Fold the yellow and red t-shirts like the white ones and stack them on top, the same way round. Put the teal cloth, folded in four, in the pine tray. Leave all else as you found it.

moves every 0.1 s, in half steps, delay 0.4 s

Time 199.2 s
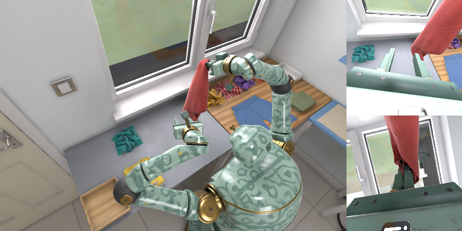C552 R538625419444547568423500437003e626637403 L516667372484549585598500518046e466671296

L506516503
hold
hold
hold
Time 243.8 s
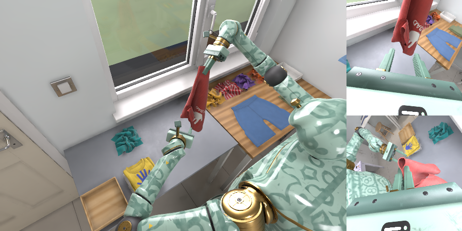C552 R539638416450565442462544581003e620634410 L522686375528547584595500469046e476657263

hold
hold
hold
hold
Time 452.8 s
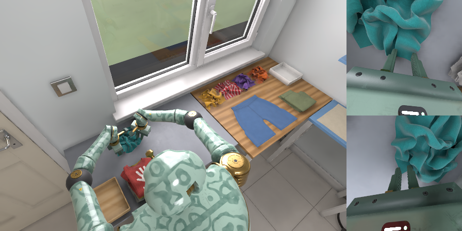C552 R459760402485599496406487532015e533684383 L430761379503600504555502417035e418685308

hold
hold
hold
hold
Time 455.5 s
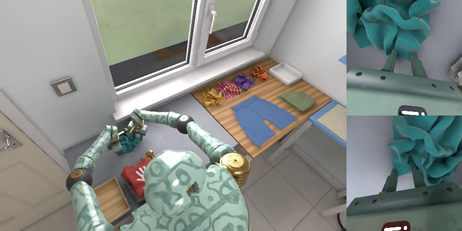C552 R455763403492599493404494526034e523686378 L430761379503600504555502417035e418685308

R501502499500500500503
hold
hold
hold
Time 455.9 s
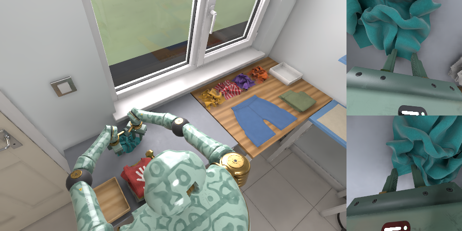C552 R455763403497600491403499526033e517686374 L430761379503600505555502417035e418685308

hold
L500502500
R501504499 L500504500
L501506499
R501506499 L501506499
L500508500
L500508500
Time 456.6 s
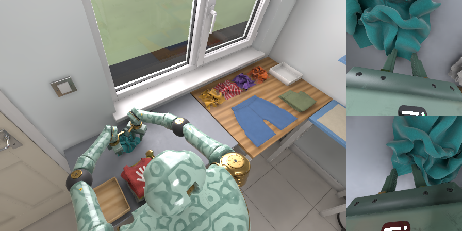C552 R455763403496600492403499526036e517686374 L430761379503600505555502417035e418685308

L500508500
hold
hold
hold
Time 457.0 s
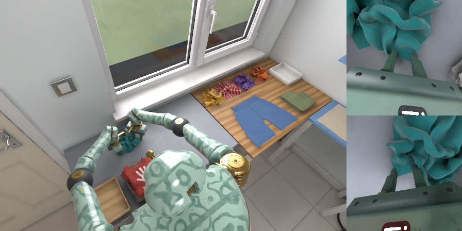C552 R455763403496600492403499526036e517686374 L430762379503600505555502417035e418686308

R501506499500498500495 L500506500500500500495
hold
R501506499499500499500
hold
R501506499499500499496 L500506500500500500497
hold
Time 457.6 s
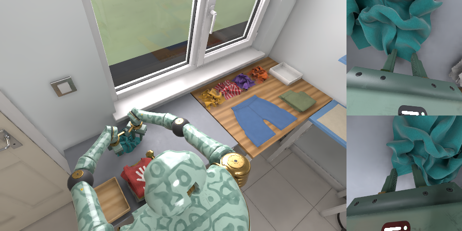C552 R455763403496600492403498525036e517686374 L430762379503600504555502417031e419686308

L499508499
hold
R501508499500500500496 L499506499500500500495
hold
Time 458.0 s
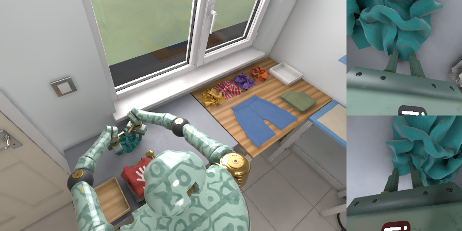C552 R455763403496600492403499525028e517686374 L430762379503600504555502417028e419686308

hold
R501506499 L500508500
R501506499499500499496 L500508500500500500497
hold
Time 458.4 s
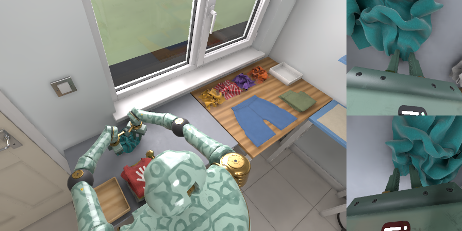C552 R455763403496600492403498525024e517686374 L430762379503600505555502417023e419686308

L500506497
hold
R504506498500500497496 L499508499500500500496
hold
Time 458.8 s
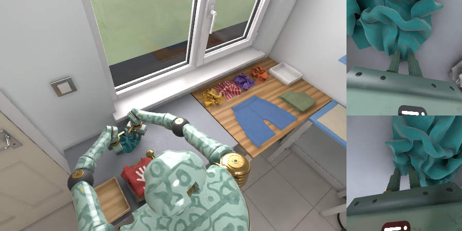C552 R455763403496600492403498525020e517686374 L430762379503600505555502417021e419686308

R501506499
hold
R501508499500500500496 L499506499500500500496
hold
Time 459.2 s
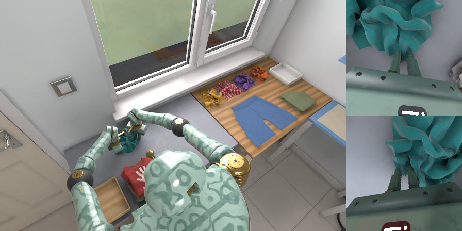C552 R455763403497600492403499525017e517686374 L430762379503600505555502417017e418686308

R504506498
R504506498499500499500 L501508499
R501506499499500499497 L501508499499500499497
R501506499499500499505 L501508499499500499505
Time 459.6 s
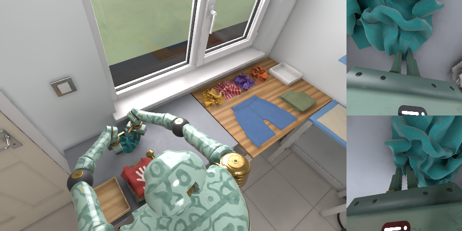C552 R455763403496600492403498525013e517686374 L430762379503600505555503417013e418686308

R503508497499500499490 L500506497500500500509
L500508497
R503506497 L500508497499500501495
L500506497497500500495
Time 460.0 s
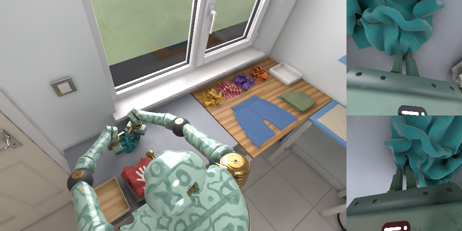C552 R455763403496600492403498525008e517686374 L430762379503600505555502417009e418686308

hold
L500508500
hold
R503508500
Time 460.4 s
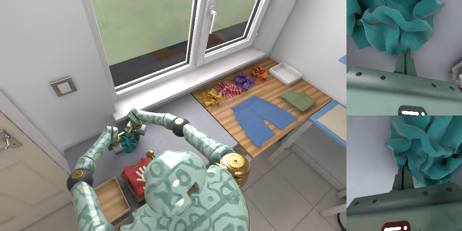C552 R455763403496600492403498525002e517686374 L430762379503600505555503417002e418686308

hold
L499506499
hold
R501506499 L499508499
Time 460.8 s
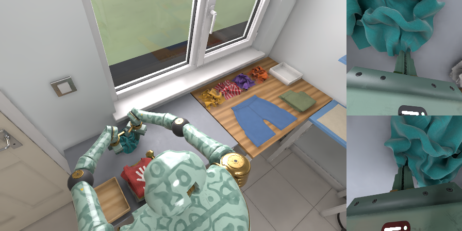C552 R455763403496600492403498525002e517686374 L430762379503600505555502417003e419686308

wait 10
R501508499 L499506499
hold
L500508500
R503506500
hold
hold
hold
R501508499 L499506499
hold
hold
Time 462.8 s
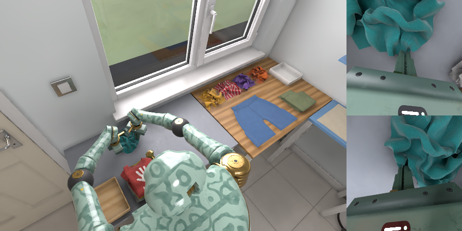C552 R455763403496600492403498525002e517686374 L430762379503600504555502417002e419686308

R503506500 L499508499
hold
hold
hold
R501508499
hold
hold
hold
R503506500
hold
hold
hold
R501508499 L499506499
hold
L500508500
R503506500
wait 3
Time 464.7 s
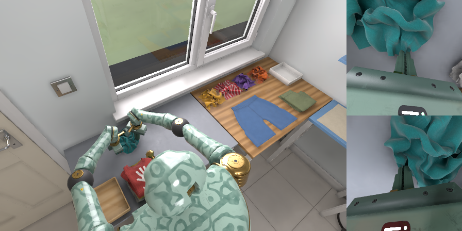C552 R455763403496600492403498525002e517686374 L430762379503600505555502417003e419686308

R501508499
L499506499
R501506499
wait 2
R506498497500502500500 L500500497
R507490495500506500500 L500492497
R507478495500508500500 L500482497
R505468494499508499500 L501472496
R505462494500510500500 L500466494
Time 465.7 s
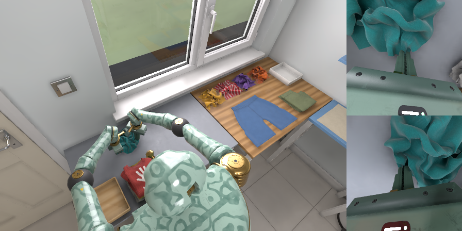C552 R455763403496600492403499525002e517686374 L430762379503600504555502417002e419686308

R508460494500512500500 L498464496
R510456495501514499500 L498458496
R510452495501516499500 L497452494
R510446495503518500500 L493448493501500501500
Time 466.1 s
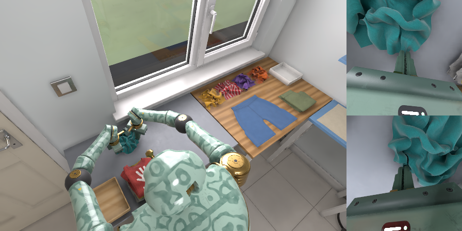C552 R456759402496600492405499530002e521683378 L430759379503600504555502417002e417684307

R511442494503522500500 L491444492
R512438492503524500500 L490440491500500503500
R513434495503524500500 L488436489
R513432495504524498500 L488432489500498503500
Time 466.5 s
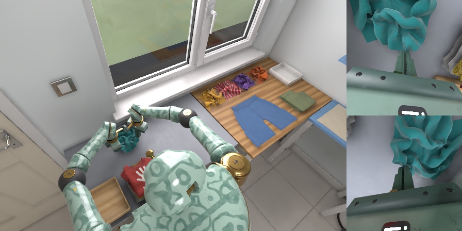C552 R458750401496600493408499539002e526678382 L429750378503600504555502417002e413679306

R513434495504524498500 L488432489500500503500
R513432495504522498500 L488430489500500503500
R511432497503520500500 L492430490500500503500
R510430498503518500500 L494430492
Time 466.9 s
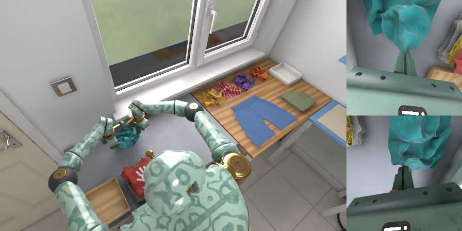C552 R460738400494600497416497554002e533670386 L427738376501600505555504417002e409671304

R508432497503514500500 L494432492500500503500
R508432497501512499500 L493430493
R507434498501512499500 L494432492
R508434500503512500500 L495434493
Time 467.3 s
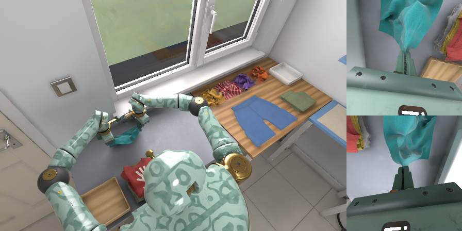C552 R462724399494600501426495567002e537662388 L425723374499600506555506417002e406662301

R507438498503512500500 L497438492501500501500
R507442498501510499500 L498440493
R506444497501510499500 L497442494
R504448498501508499500 L497446494500500503500
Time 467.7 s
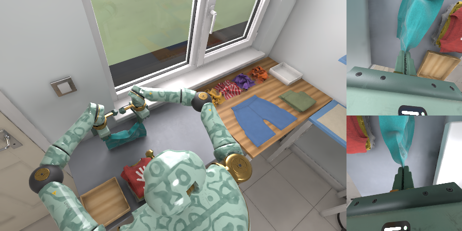C552 R464709399494600503433494574002e538654388 L423709373498600506555506417002e405653299

R506452500503508500500 L498450496
R504458501503508500500 L500458494
R504462501500508500500 L498462496
R503470500500506500500 L498468496
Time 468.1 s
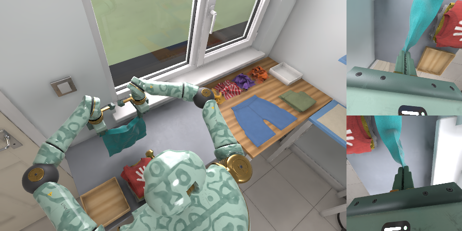C552 R465697399495600505439493579002e539646386 L423697371497600507555507417002e405646297

R501476499 L500474497
R501486499 L501486499
hold
hold
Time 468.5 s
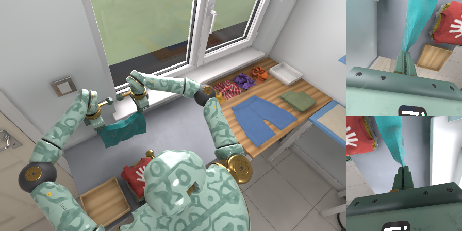C552 R466688400495600506443492582002e539641385 L422687370496600507555508417002e407641296

R500500500500502500500
hold
L501498499
R500498497
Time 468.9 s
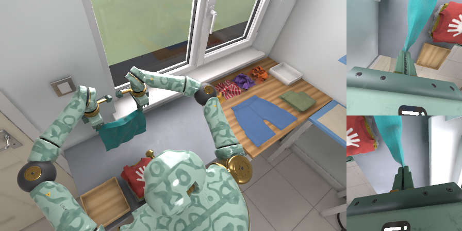C552 R466685399495600507444492583002e539639384 L422684370496600507555508417002e407639296

hold
hold
hold
hold
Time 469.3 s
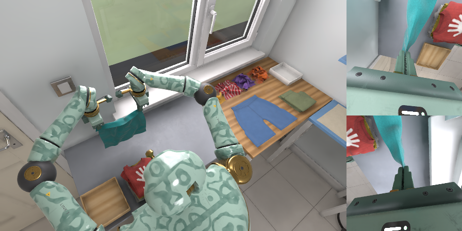C552 R466685400496600507445492583002e539639384 L422684370496600507555508417002e407639296

hold
hold
hold
hold
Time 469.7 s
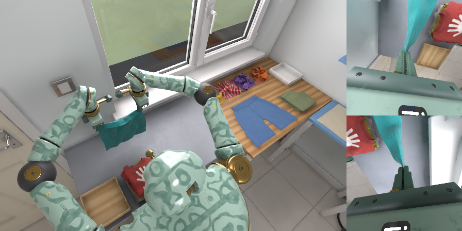C552 R466685399496600507445492583002e539639384 L422684370496600507555508417002e407639296

hold
hold
hold
hold
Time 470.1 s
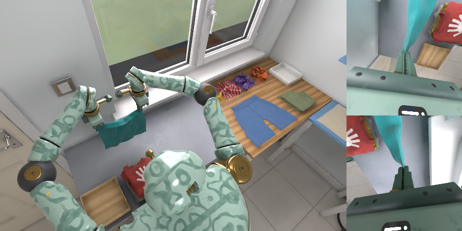C552 R466685399496600507445492583002e539639384 L422684370496600507555508417002e407639296

hold
B500497500
B499489500
B498479500
B497470500
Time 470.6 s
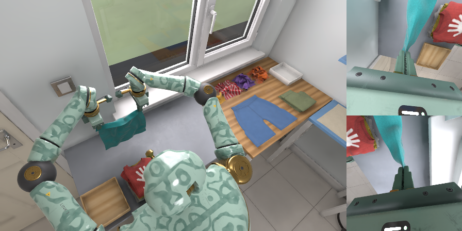C552 R466685399496600507445492583002e539639384 L422684370496600507555508417002e407639296

B496461500
B496453500
B495447500
R504500501 B495443500
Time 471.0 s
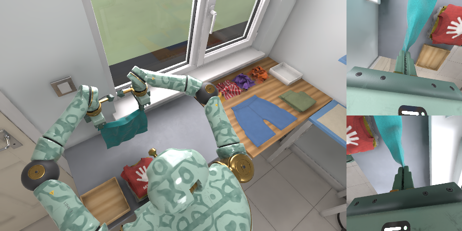C552 R469685401496600507445492583002e543639386 L425684372496600507555508417002e411639298

B495440500
B495440500
B494442499
B494445499
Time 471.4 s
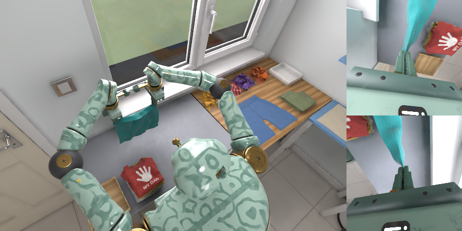C552 R486685410496600507445492583002e559639395 L442684381496600507555508417002e428639307

B495450500
B496456500
B497465500
B498474500
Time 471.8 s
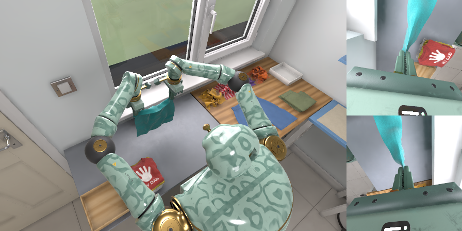C552 R508685423495600507445492583002e581639407 L464684393496600507555508417002e450639319

B499484500
hold
hold
hold
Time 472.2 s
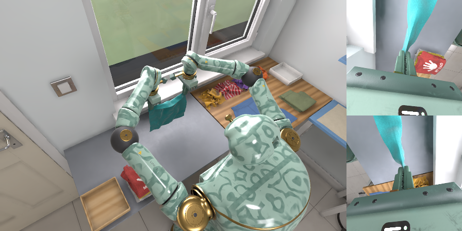C552 R525685432495600506445492583002e598639416 L481684402495600507555508417002e466639328

hold
hold
hold
hold
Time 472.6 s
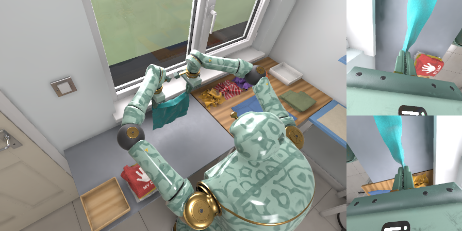C552 R528685433495600507445492583002e601639418 L484684404496600507555508417002e469639330

R502500491500502500500 L498500496500502500500
R508500483499506499500 L498500493497506500500
R509500476499508499500 L498500490497510500500
R510500471499512499500 L498500487499512499500
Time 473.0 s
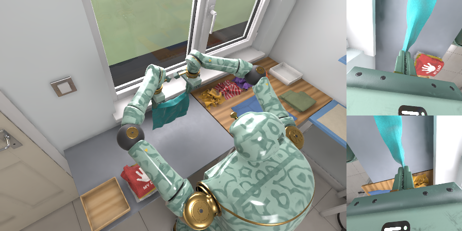C552 R528685433495600507445492583002e601639418 L484684404496600507555508417002e469639330

R510502466499514499500 L496502486499514499500
R511504461497516497500 L498504485497514497500
R512504457496516499500 L498504485497516497500
R515506454496518499500 L496506483496518499500
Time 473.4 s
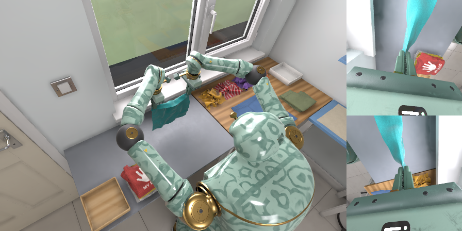C552 R529685430496600506448493585002e602639418 L484684403496600506552507415002e469638330

R515508451496518499500 L498508482496520499500
R513508450496520499500 L499508483496520499500
R513510447496520499500 L499510483496520499500
R512512446496520499500 L498510482496520499500
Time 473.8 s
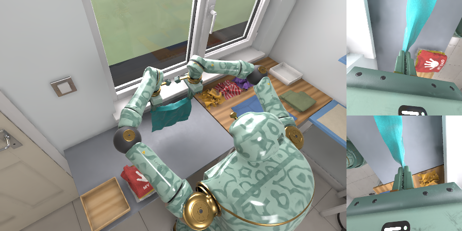C552 R531686423498600505458495590002e604640419 L483685400498600505542505410002e467639327

R512512446496520499500 L501512482496520499500
R510514444494520497500 L502514480496520499500
R510514447494520497500 L503516481496520499500
R509516446496520499500 L502516483496520499500
